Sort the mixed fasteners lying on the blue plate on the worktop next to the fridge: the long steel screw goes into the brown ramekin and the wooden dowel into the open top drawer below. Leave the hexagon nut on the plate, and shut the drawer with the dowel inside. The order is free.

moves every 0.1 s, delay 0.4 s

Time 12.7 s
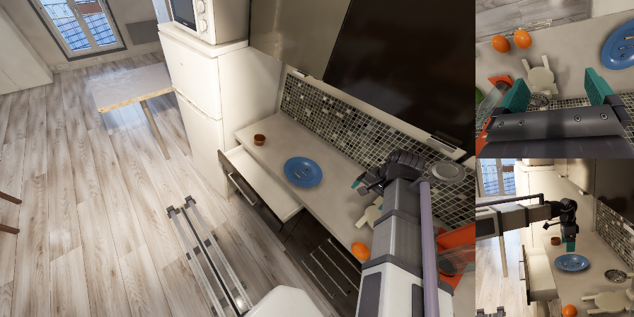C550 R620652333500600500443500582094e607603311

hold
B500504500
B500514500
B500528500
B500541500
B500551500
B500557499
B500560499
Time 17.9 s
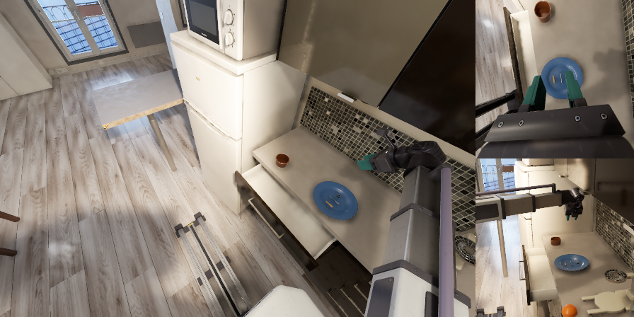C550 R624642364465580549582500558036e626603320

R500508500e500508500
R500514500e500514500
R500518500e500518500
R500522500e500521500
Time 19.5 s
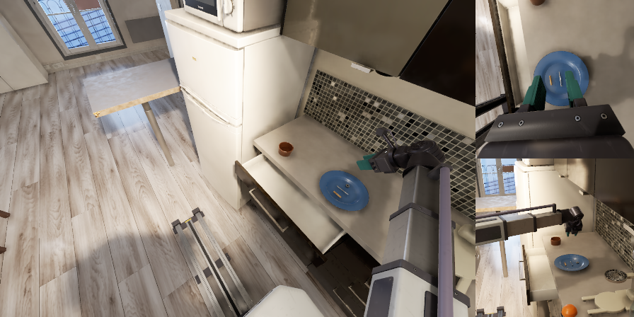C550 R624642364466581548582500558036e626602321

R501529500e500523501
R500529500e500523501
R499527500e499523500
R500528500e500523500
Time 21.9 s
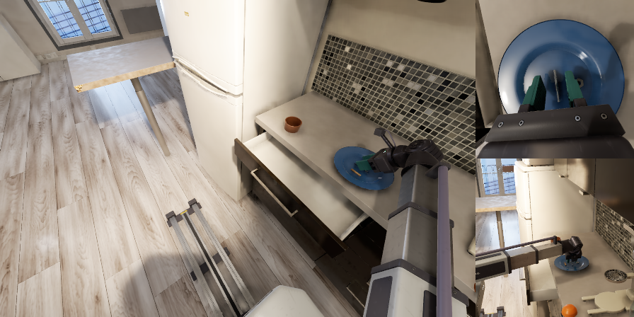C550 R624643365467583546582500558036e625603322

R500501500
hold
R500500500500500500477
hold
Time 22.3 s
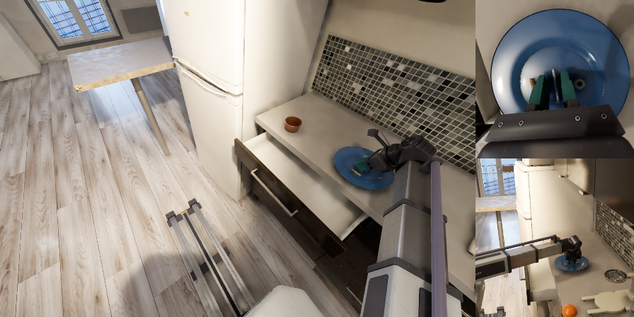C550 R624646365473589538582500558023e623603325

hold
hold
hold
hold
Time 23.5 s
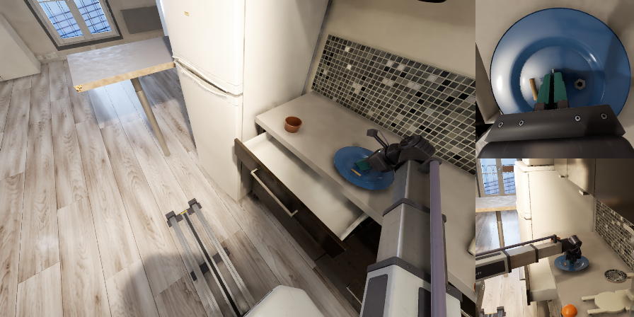C550 R624646365474589537582500558004e623603326

R500472500e501476498
R500474500e500476499
R500479500e499478500
R500487500e499487500
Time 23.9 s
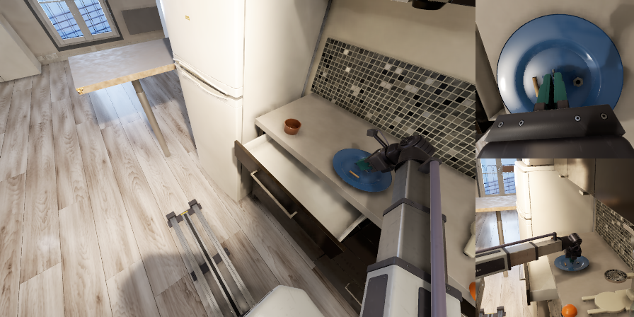C550 R624646365474589537582500558004e623604326

R500496500
hold
hold
hold
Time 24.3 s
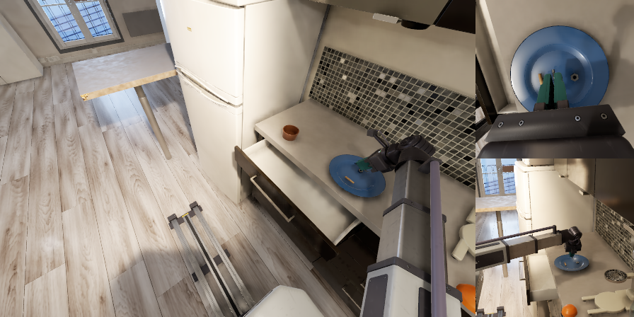C550 R624646365474589537582500558004e623604326

R492500509
R483500519
R474500530
R468500537
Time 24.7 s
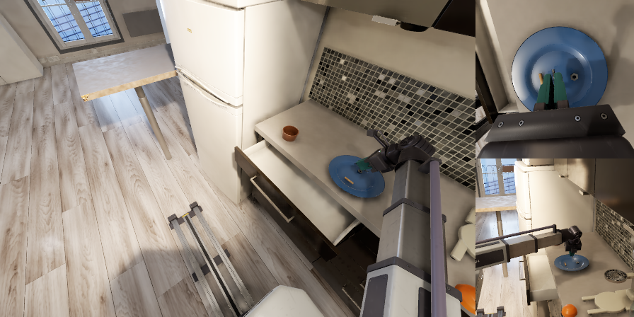C550 R624646365474589537582500558004e623603326

R464500541
R464500542
R465500541
R464500541
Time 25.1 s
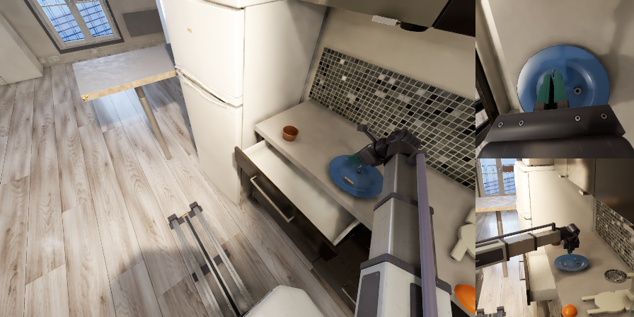C550 R616646373474589537582500558004e618603332

R463500541
R464500540
R465500541
R464500541
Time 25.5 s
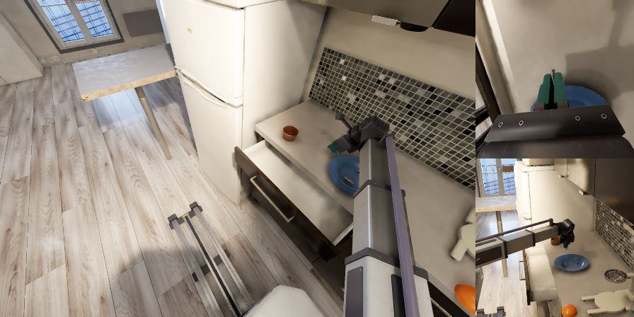C550 R601646391474589536582500558004e606603348

R464500541
R465500540
R469500536
R474500530
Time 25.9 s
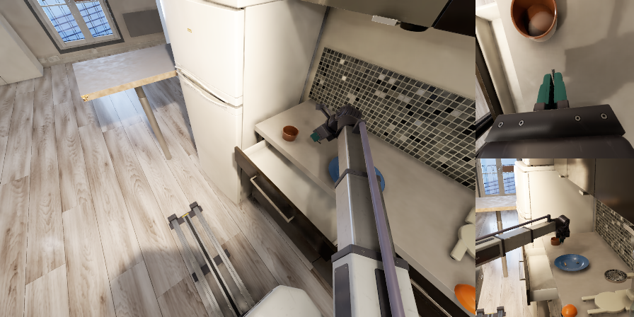C550 R587646408474589536582500558004e593603364

R480500523
R485500516
R492500509
hold
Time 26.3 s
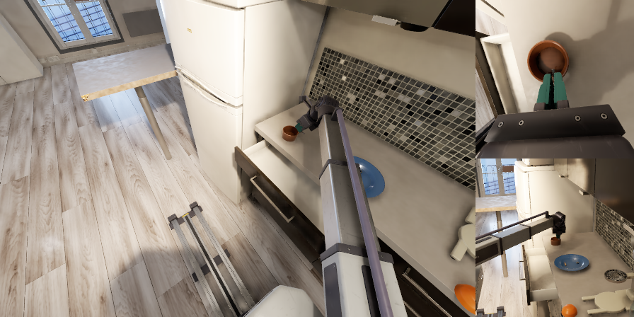C550 R573646423474589536582500558004e581603380

hold
hold
R497500500
R494500499
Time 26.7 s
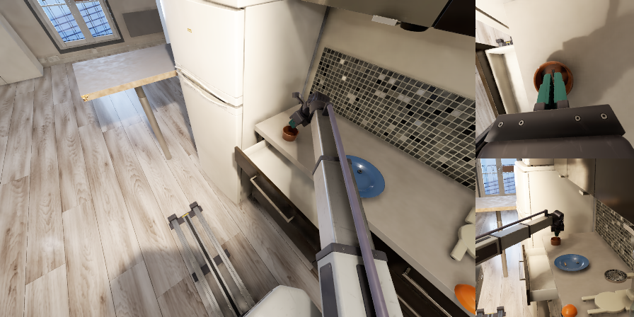C550 R568646429474589537582500558004e576603387

R494500499
hold
hold
hold
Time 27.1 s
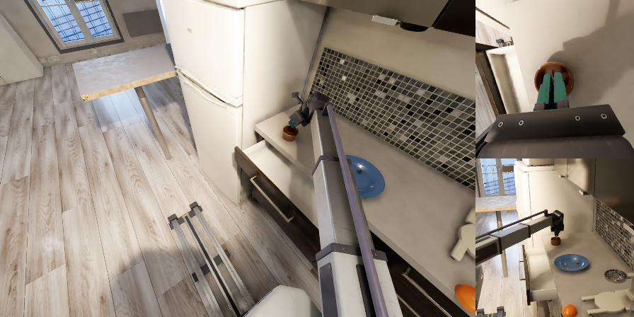C550 R567646429474589537582500558004e575603387

R500502500
R500509500e500509500
R500518500e500517500
R500525500e500523501
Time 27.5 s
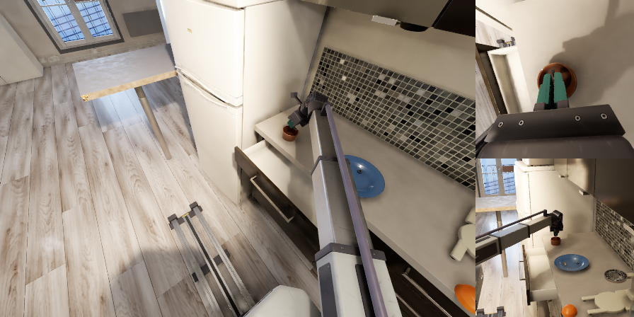C550 R566646429474589537582500558004e574603386

R500527500e499524501
R500526500e500523501
R500521500e501521499
R500512500e501513499
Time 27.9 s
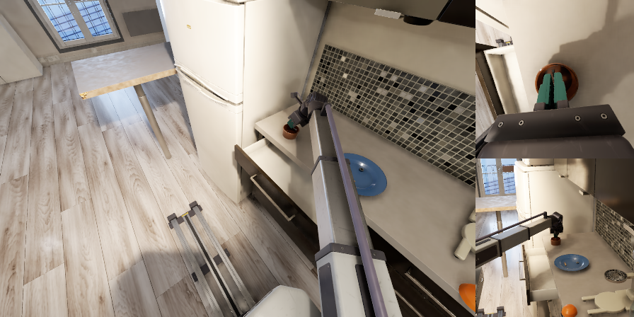C550 R566646429474589537582500558004e574601386

hold
hold
hold
hold
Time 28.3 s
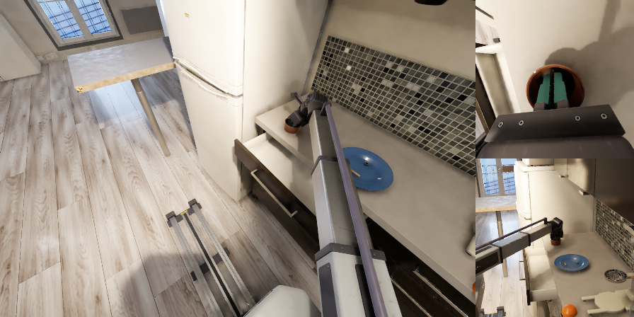C550 R566646429474589537582500558004e574603386

R500500500500500500510
R500500500500500500509
hold
hold
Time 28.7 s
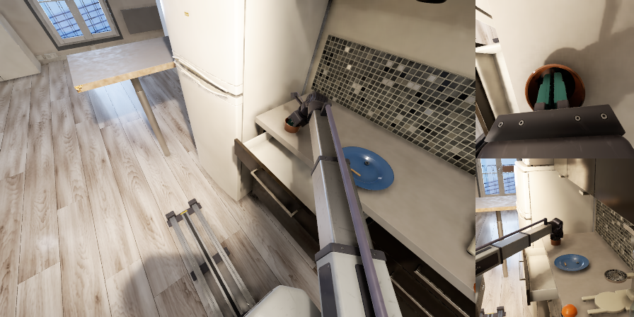C550 R566646429474589537582500558004e574603386

hold
hold
hold
hold
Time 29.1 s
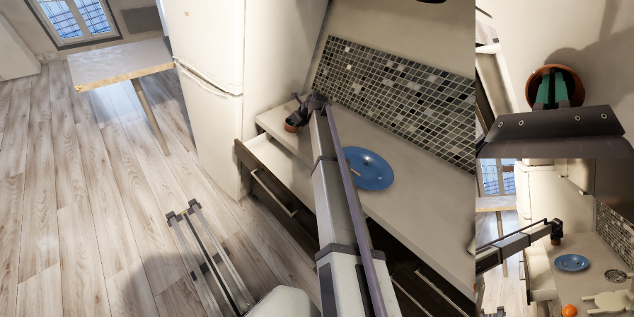C550 R566646429474589537582500558011e574603386

R500499500
R500494500e500494500
R500485500e500485500
R500477500e501479499
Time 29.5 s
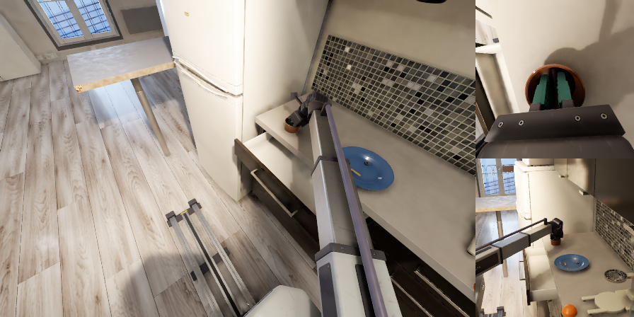C550 R566646429474589537582500558013e574603386

R500473500e501476499
R500475500e500476499
R500481500e500481500
R500490500e500490500
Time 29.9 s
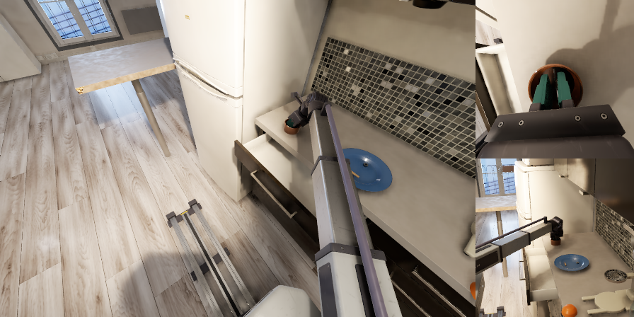C550 R566646429474589537582500558013e574604386

hold
hold
hold
hold
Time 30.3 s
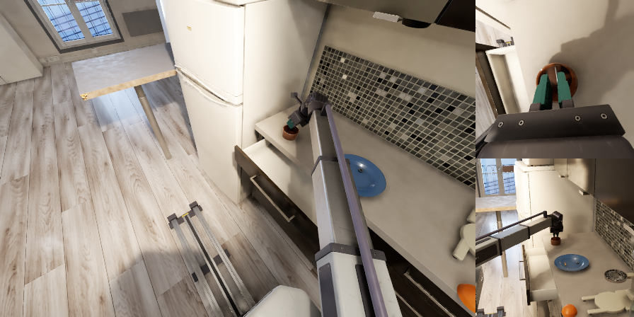C550 R566646429474589537582500558013e574603386

R507499491501500500523
R515498479502500501500
R523497467503500502500
R529497460503500502500
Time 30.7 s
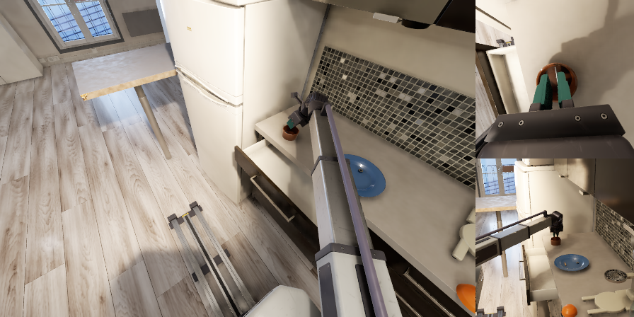C550 R566646429474589537582500558013e574603386

R531497457503500502500
R532496456503500503500
R531496456503500503500
R532496456503500502500
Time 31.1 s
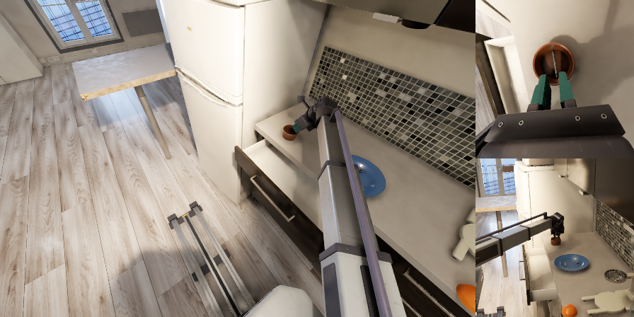C550 R573645419472588540582500558022e579603378

R531497456503500502500
R532497456503500502500
R532496456503500502500
R531496457503500502500
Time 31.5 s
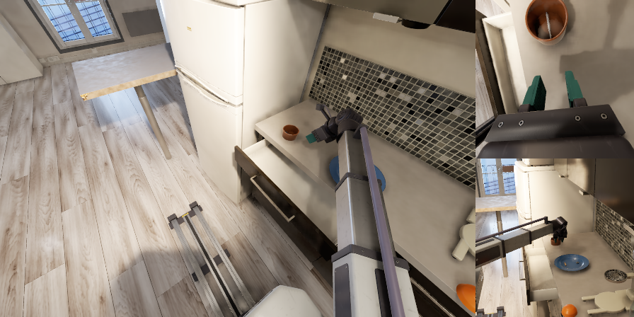C550 R586644401469584544582500558036e591603358

R531496456503500503500
R531496457503500503500
R528496461503500502500
R524497467502500501500
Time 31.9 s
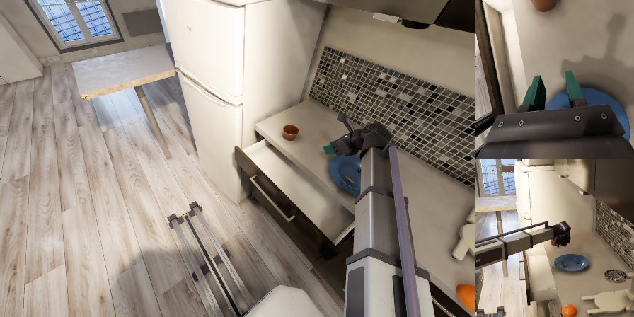C550 R599642383467581548582500558036e603603339

R518498475501500501500
R512499483501500501500
R506499491
R502500497
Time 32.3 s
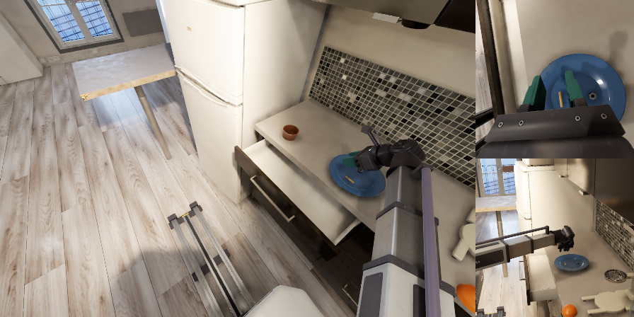C550 R611641366464577552582500558036e614603321

hold
hold
hold
R500502501
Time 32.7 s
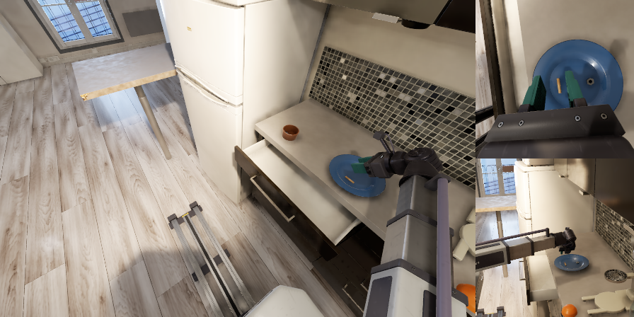C550 R615640359463576553582500558036e619603313

R500509501e500509501
R500518500e500517500
R500525500e499523500
R500527500e499524501
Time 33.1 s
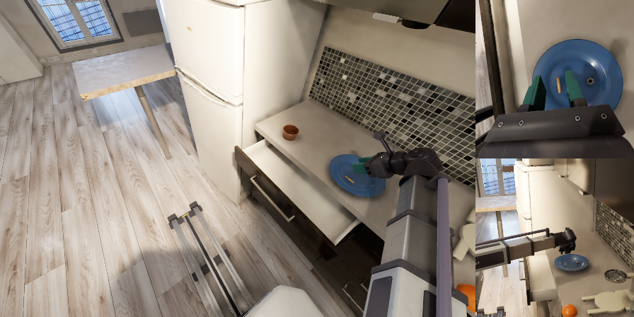C550 R616640359463576553582500558036e619603313

R500525500e499523501
R500521500e500521499
R500512500e500512499
hold
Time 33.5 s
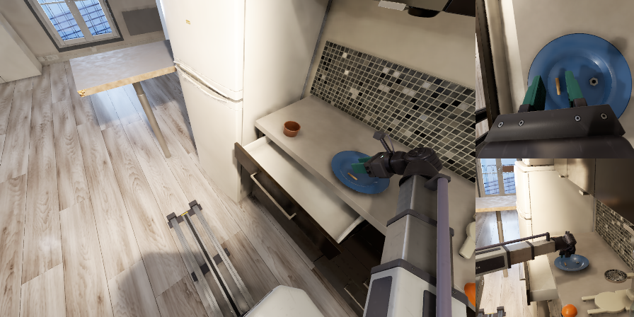C550 R616640359463577553582500558036e619602313

hold
hold
hold
R500504500497500498487
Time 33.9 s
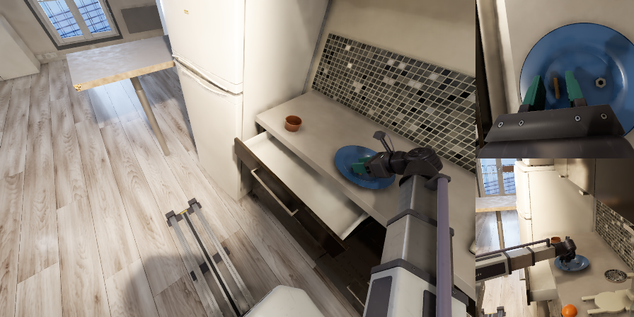C550 R616640359463576553582500558036e619603313

R500507500494500496500
R499509501493500495500
R499509501492500494500
R500508501493500495500
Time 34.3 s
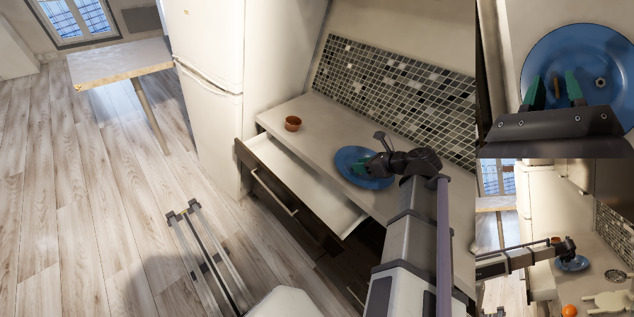C550 R616640359463576553582500558036e619603313

R500506500494500497500
R500504500497500498500
hold
hold
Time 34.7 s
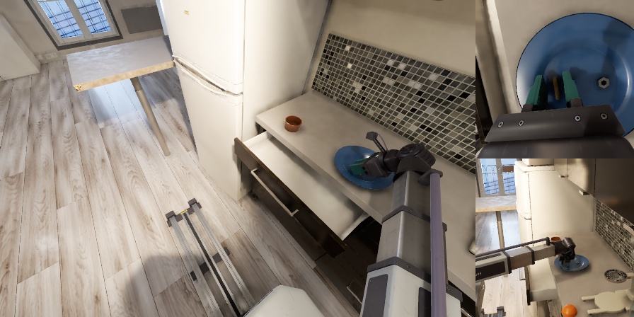C550 R615644360469584544582500558024e617603317

R500500500500500500477
hold
hold
hold
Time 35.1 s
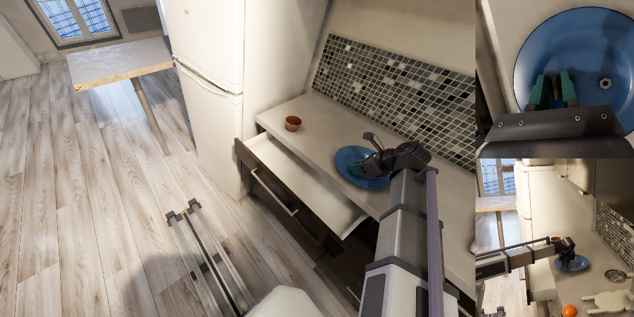C550 R615645360471587541582500558023e616603319

hold
hold
hold
hold
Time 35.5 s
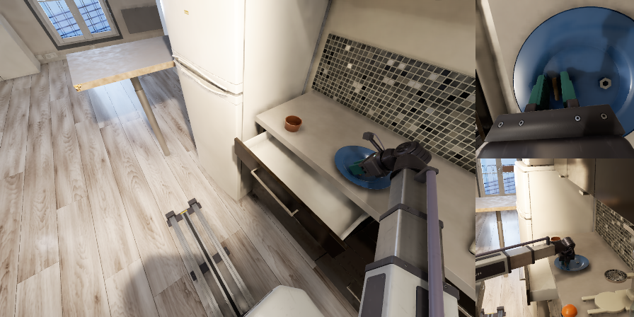C550 R615645360471587541582500558018e616603319

hold
hold
R500497500
R500491500e500491500
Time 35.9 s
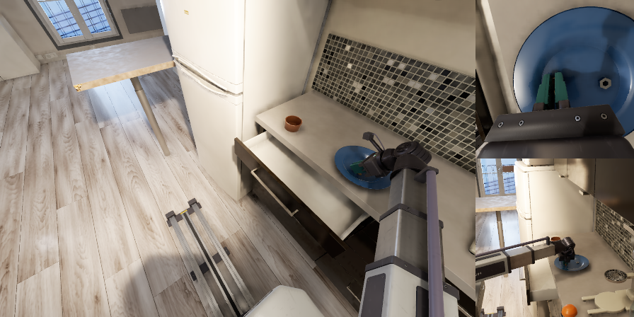C550 R615645360471587541582500558006e616603319

R500483500e500483500
R500477500e500478499
R500478500e500478500
R500484500e500484500
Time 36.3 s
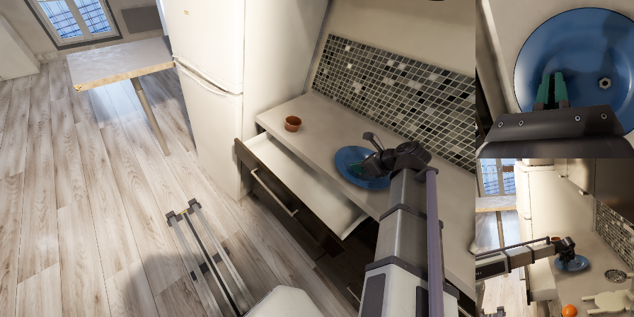C550 R615645360471587541582500558006e616603319

R500492500e500492500
hold
hold
R498501499
